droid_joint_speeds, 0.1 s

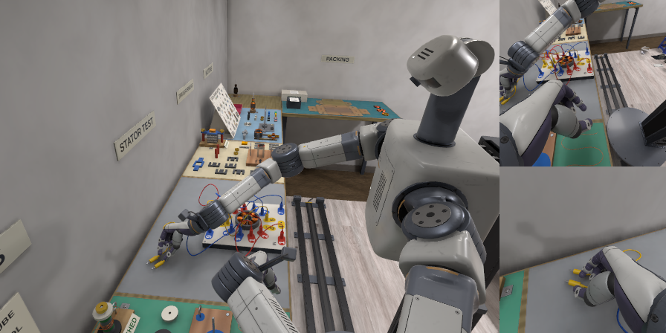R joints 67 6 -94 59 23 -44 125, 720 74 42, 28 55 -79, 89 -46 0, 8, tips 15 30 124, 15 63 125, 7 44 74, -10 40 66, -21 39 59. L joints 54 72 -69 122 115 -58 -21, 344 179 157, -45 -21 -87, -42 91 0, 8, tips 15 -31 125, 15 -63 125, 6 -43 74, -10 -40 66, -21 -39 59. Torso joints 719. Base. Camera 300 658 744, 21 -85 -48, -97 -25 3

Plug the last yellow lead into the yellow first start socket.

[-0.12, -0.31, 0.00, -0.58, -0.02, 0.30, -0.10, 0.92, 0.000, 0.000, 0.000, 0.000, 0.000, 0.000, 0.000, 0.000, 0.000, 0.000, 0.000, 0.000, 0.000, 0.000, 0.000, -0.01, 0.01, 0.00, -0.01, 0.02, 0.00, -0.03, 0.92, 0.000, 0.000, 0.000, 0.000, 0.000, 0.000, 0.000, 0.000, 0.000, 0.000, 0.000, 0.000, 0.000, 0.000, 0.000, 0.000, 0.000, 0.000, 0.00]
